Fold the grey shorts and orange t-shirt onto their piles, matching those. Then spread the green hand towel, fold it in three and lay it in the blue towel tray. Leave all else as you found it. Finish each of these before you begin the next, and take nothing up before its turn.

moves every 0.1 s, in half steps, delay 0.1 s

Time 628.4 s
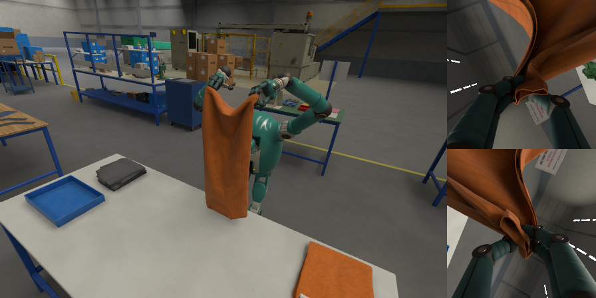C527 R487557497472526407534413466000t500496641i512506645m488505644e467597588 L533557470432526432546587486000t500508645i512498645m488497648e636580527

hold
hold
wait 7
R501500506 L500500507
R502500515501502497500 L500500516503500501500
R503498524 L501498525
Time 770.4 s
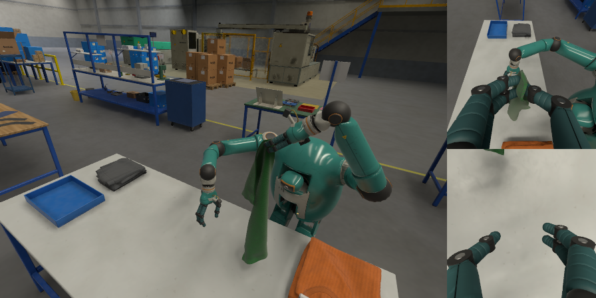C527 R492692437506598481428491431070t500456646i512543647m488543647e497643522 L545585419440567544559500581000t500505642i512491645m488492645e626605390

hold
hold
hold
hold
hold
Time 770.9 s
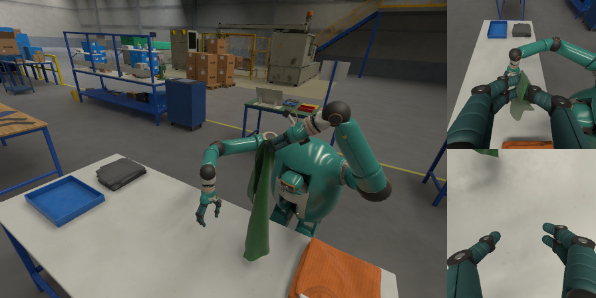C527 R492692437506598481428491431070t500456646i512543647m488543647e497643522 L545585419440567544559500581000t500505642i512491645m488492645e626605390

hold
hold
hold
hold
hold
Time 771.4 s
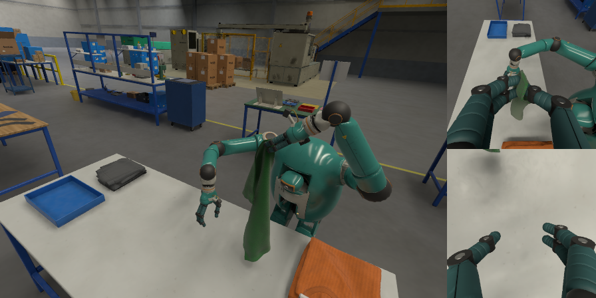C527 R492692437506598481428491431070t500456646i512543647m488543647e497643522 L545585419440567544559500581000t500505642i512491645m488492645e626605390

hold
hold
hold
hold
hold
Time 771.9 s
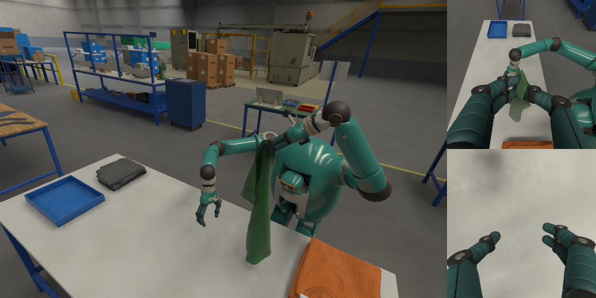C527 R492692437506598481428491431070t500456646i512543647m488543647e497643522 L545585419440567544559500581000t500505642i512491645m488492645e626605390

hold
hold
hold
hold
hold
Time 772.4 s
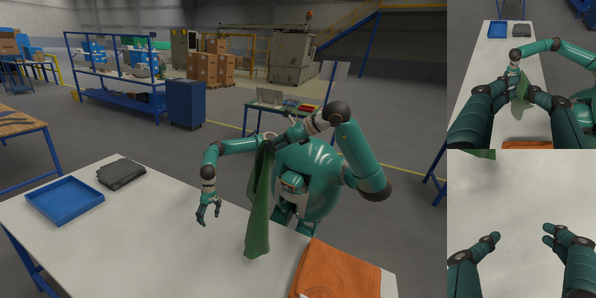C527 R492692437506598481428491431070t500456646i512543647m488543647e497643522 L545585419440567544559500581000t500505642i512491645m488492645e626605390

hold
hold
hold
hold
hold
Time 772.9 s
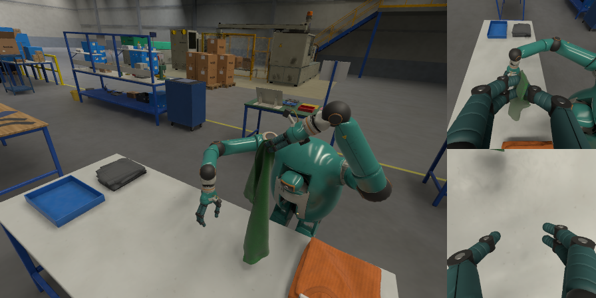C527 R492692437506598481428491431070t500456646i512543647m488543647e497643522 L545585419440567544559500581000t500505642i512491645m488492645e626605390

hold
hold
hold
hold
hold
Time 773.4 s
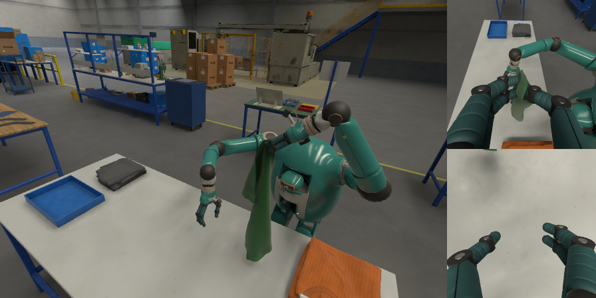C527 R492692437506598481428491431070t500456646i512543647m488543647e497643522 L545585419440567544559500581000t500505642i512491645m488492645e626605390

hold
hold
hold
hold
hold
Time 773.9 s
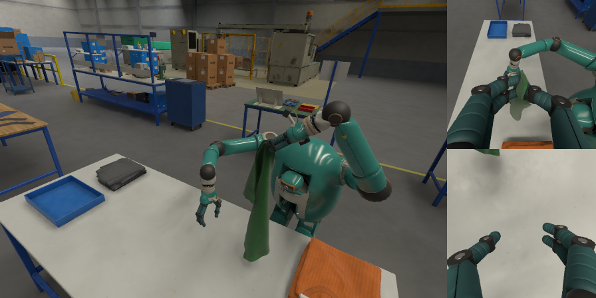C527 R492692437506598481428491431070t500456646i512543647m488543647e497643522 L545585419440567544559500581000t500505642i512491645m488492645e626605390

hold
hold
hold
hold
hold
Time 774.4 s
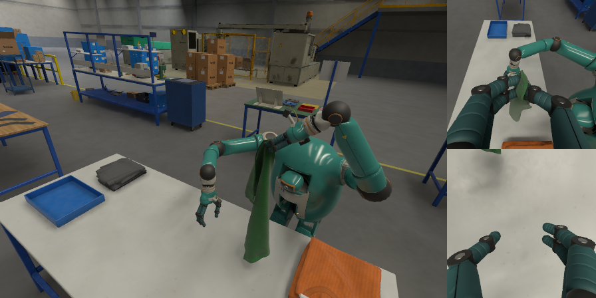C527 R492692437506598481428491431070t500456646i512543647m488543647e497643522 L545585419440567544559500581000t500505642i512491645m488492645e626605390

hold
hold
hold
hold
hold
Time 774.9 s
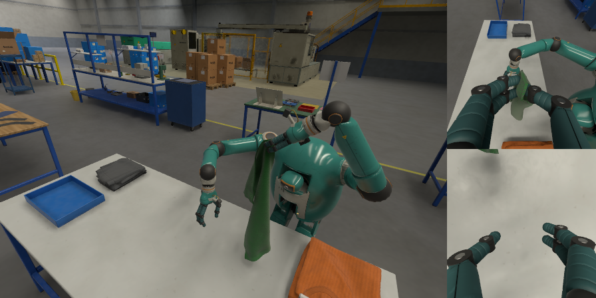C527 R492692437506598481428491431070t500456646i512543647m488543647e497643522 L545585419440567544559500581000t500505642i512491645m488492645e626605390

hold
hold
hold
hold
hold
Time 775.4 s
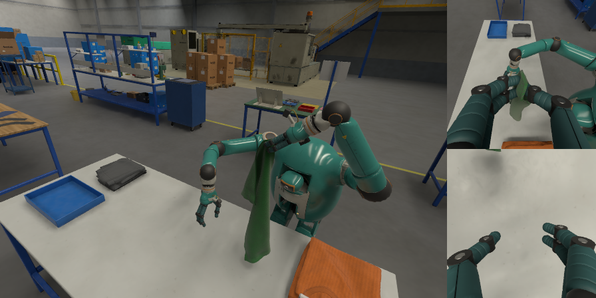C527 R492692437506598481428491431070t500456646i512543647m488543647e497643522 L545585419440567544559500581000t500505642i512491645m488492645e626605390

hold
hold
hold
hold
hold
